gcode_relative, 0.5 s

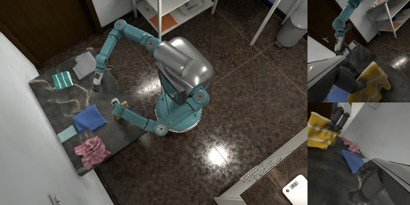R 547 -335 849, 16 8 -98, 85 49 18, 55, tips 15 12 124, 21 82 126, 4 82 125. L 522 -103 881, 0 1 -100, 6 100 1, 0, tips 15 -33 124, 21 -49 125, 4 -48 125. Base. Camera 620 533 2409, -19 -31 -93, -81 59 -3

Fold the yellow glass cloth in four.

T1 G91 G1 X0.0 Y0.0 Z0.0 A0.0 B0.0 C0.0 S55.3
T2 G91 G1 X0.0 Y0.0 Z0.0 A0.0 B0.0 C0.0 S0.0
